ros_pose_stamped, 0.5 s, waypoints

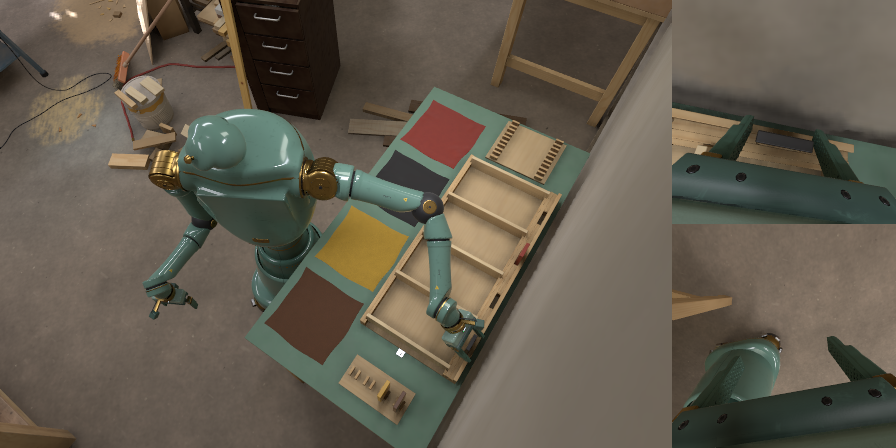R 342 -329 722, 0 0 -100, 0 -100 0, 110. L 429 720 882, 30 55 -78, 88 -47 1, 78. Base. Camera 793 481 2396, -44 -14 -89, -12 99 -9
right_pose: {position: {x: 0.3417, y: -0.3292, z: 0.7217}, orientation: {x: -1.000, y: 0.000, z: 0.000, w: 0.000}}
right_gripper: {position: 0.1100}
left_pose: {position: {x: 0.4290, y: 0.7198, z: 0.8824}, orientation: {x: -0.808, y: -0.488, z: -0.284, w: 0.168}}
left_gripper: {position: 0.0780}
base: {forward: 0.0000, left: 0.0000, turn_left: 0.000}

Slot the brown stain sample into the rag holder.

right_pose: {position: {x: 0.3416, y: -0.3293, z: 0.7217}, orientation: {x: -1.000, y: 0.000, z: 0.000, w: 0.000}}
left_pose: {position: {x: 0.4268, y: 0.6725, z: 0.9300}, orientation: {x: -0.808, y: -0.488, z: -0.285, w: 0.168}}
left_gripper: {position: 0.0820}
